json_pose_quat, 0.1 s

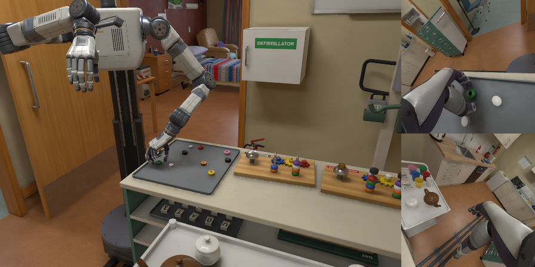R 625 21 447, 0 0 -100, 100 0 0, 96, tips 15 -12 123, 21 106 124, 4 106 125, -13 107 122, -28 104 102. L 353 184 26, 0 0 -100, -17 98 0, 41, tips 15 -19 124, 23 -75 126, 6 -74 125, -10 -40 66, -22 -39 59. Base. Camera 1531 250 640, -92 10 -39, 11 99 -2
{"right": {"position": [0.625, 0.021, 0.447], "rotation": [0.000, 0.707, 0.707, 0.000], "gripper": 0.096, "thumb": [0.015, -0.012, 0.123], "index": [0.021, 0.106, 0.124], "middle": [0.004, 0.106, 0.125], "ring": [-0.013, 0.107, 0.122], "little": [-0.028, 0.104, 0.102]}, "left": {"position": [0.353, 0.184, 0.026], "rotation": [0.001, 0.087, -0.996, -0.001], "gripper": 0.041, "thumb": [0.015, -0.019, 0.124], "index": [0.023, -0.075, 0.126], "middle": [0.006, -0.074, 0.125], "ring": [-0.010, -0.040, 0.066], "little": [-0.022, -0.039, 0.059]}, "base": [0.000, 0.000, 0.000]}

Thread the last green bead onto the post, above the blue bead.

{"left": {"position": [0.352, 0.185, 0.019], "rotation": [0.000, 0.087, -0.996, -0.002], "gripper": 0.040, "thumb": [0.015, -0.019, 0.125], "ring": [-0.010, -0.040, 0.067], "little": [-0.021, -0.039, 0.059]}}
